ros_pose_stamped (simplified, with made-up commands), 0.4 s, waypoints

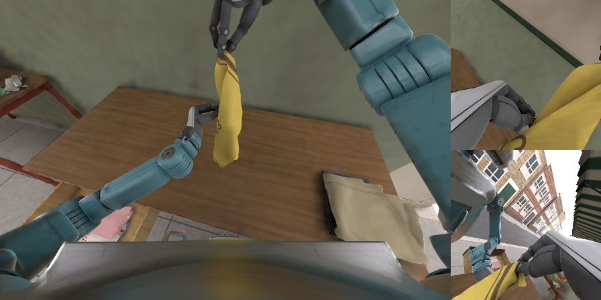R 474 5 1300, -16 39 -91, -36 83 42, 0, tips 19 41 126, 22 52 126, 3 43 122. L 502 17 1123, 53 -85 -1, -85 -53 -1, 0, tips 14 -41 124, 22 -48 125, 5 -45 125. Base. Head 0 55. Camera 113 0 1441, 57 0 -82, 0 -100 0
right_pose: {position: {x: 0.4737, y: 0.0048, z: 1.3004}, orientation: {x: 0.196, y: -0.957, z: -0.212, w: 0.043}}
right_gripper: {position: 0.0000}
right_thumb: {thumb_x: 0.0191, thumb_y: 0.0406, thumb_z: 0.1256}
right_index: {index_x: 0.0221, index_y: 0.0524, index_z: 0.1263}
right_middle: {middle_x: 0.0035, middle_y: 0.0434, middle_z: 0.1222}
left_pose: {position: {x: 0.5022, y: 0.0167, z: 1.1227}, orientation: {x: 0.620, y: -0.345, z: 0.618, w: 0.339}}
left_gripper: {position: 0.0000}
left_thumb: {thumb_x: 0.0142, thumb_y: -0.0415, thumb_z: 0.1239}
left_index: {index_x: 0.0218, index_y: -0.0482, index_z: 0.1250}
left_middle: {middle_x: 0.0046, middle_y: -0.0451, middle_z: 0.1250}
base: {forward: 0.0000, left: 0.0000, turn_left: 0.000}
head: {pan: -0.001, tilt: 0.960}

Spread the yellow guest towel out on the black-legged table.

right_pose: {position: {x: 0.4736, y: 0.0048, z: 1.3006}, orientation: {x: 0.195, y: -0.957, z: -0.212, w: 0.043}}
right_thumb: {thumb_x: 0.0211, thumb_y: 0.0818, thumb_z: 0.1028}
right_index: {index_x: 0.0172, index_y: 0.0224, index_z: 0.1100}
right_middle: {middle_x: 0.0052, middle_y: 0.0383, middle_z: 0.1180}
left_pose: {position: {x: 0.5025, y: 0.0165, z: 1.1231}, orientation: {x: 0.619, y: -0.345, z: 0.619, w: 0.340}}
left_thumb: {thumb_x: 0.0201, thumb_y: -0.0777, thumb_z: 0.1030}
left_index: {index_x: 0.0177, index_y: -0.0232, index_z: 0.1110}
left_middle: {middle_x: 0.0050, middle_y: -0.0340, middle_z: 0.1177}
base: {forward: 0.0000, left: -0.0001, turn_left: 0.000}
